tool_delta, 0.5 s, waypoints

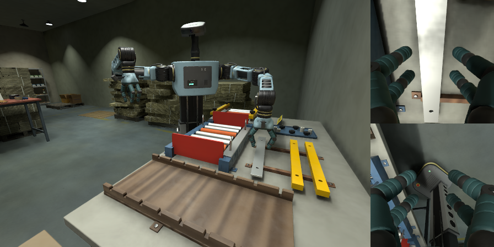R -284 119 872, 0 100 0, -77 0 64, 39, tips 19 -28 131, 19 28 131, -19 28 131, -19 -28 131. L 356 328 736, 0 100 0, 89 0 -45, 50, tips 19 33 131, 19 -34 131, -19 -33 131, -19 33 131. Base. Camera 379, -1 28 96, 100 3 0

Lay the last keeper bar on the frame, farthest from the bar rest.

R500500500500500500499t500500500i500500500m500500500r500499500 L501499530500500500501t500500500i500500500m500500500r500500500 B500500500
